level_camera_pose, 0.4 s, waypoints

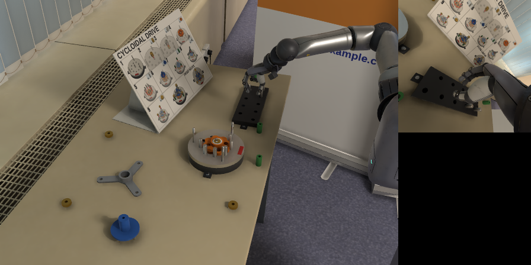R 184 799 1268, 0 100 0, -83 0 56, 23, tips 12 21 105, 20 57 105, 6 57 105, -8 34 55. Base. Camera 903, 0 61 79, 100 0 0
R546700567500600500417500556023t500500500i500500500m500500500r500500500 B500500500

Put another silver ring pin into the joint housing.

R556707588500600500442500582023m500500501 B500499500
